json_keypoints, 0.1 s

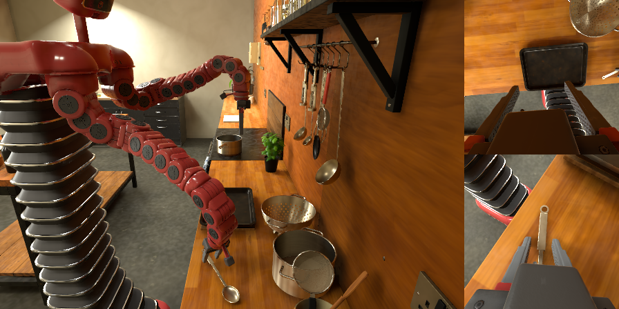R 538 -257 26, -22 44 -87, 90 44 0, 36. L 655 169 388, 0 0 -100, 0 -100 0, 80. Camera 624 -1074 717, -1 94 -34, 100 1 -1
{"right": {"points": [563.5, -310.1, 130.6, 512.4, -269.6, 26.0, 562.7, -244.9, 26.0]}, "left": {"points": [655.2, 169.0, 507.6, 654.9, 118.9, 387.6, 654.9, 218.9, 387.5]}}

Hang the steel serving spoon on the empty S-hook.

{"right": {"points": [562.1, -304.9, 122.6, 511.6, -264.8, 17.5, 561.9, -240.0, 17.8]}, "left": {"points": [655.3, 168.9, 507.5, 655.0, 118.8, 387.6, 655.1, 218.8, 387.4]}}
